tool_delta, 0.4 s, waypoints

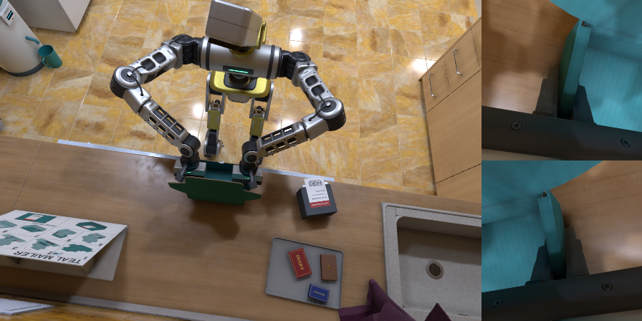R -136 1096 322, -4 90 -43, -99 0 10, 10. L 73 1096 305, -5 90 -44, -100 -1 10, 10. Base. Camera 1120, 5 93 37, 100 -5 0

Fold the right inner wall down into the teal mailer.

R499477503499502502499 L506478507499501503499 B500500500
